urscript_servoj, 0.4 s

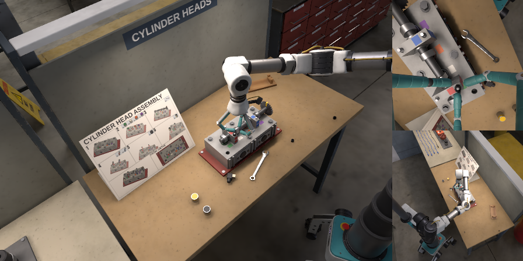R joints 69 13 -56 60 -123 103 127, 643 -16 976, 0 0 -100, -1 100 0, 26, tips 0 -19 167, 17 10 167, -17 10 168. Torso joints 440. Base. Camera 398 783 1952, 32 -58 -75, -92 -38 -10
servoj([1.2109, 0.2200, -0.9841, 1.0513, -2.1483, 1.7892, 2.2186])
rq_move(218)
set_thumb([0.000, -0.019, 0.167])
set_index([0.017, 0.010, 0.167])
set_middle([-0.017, 0.010, 0.168])
set_torso([0.440])
set_base([0.000, 0.000, 0.0000])

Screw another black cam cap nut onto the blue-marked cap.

servoj([1.1697, 0.4648, -1.1067, 1.4252, -1.9793, 1.7679, 1.6277])
set_middle([-0.016, 0.010, 0.167])
set_base([0.000, 0.000, 0.0003])
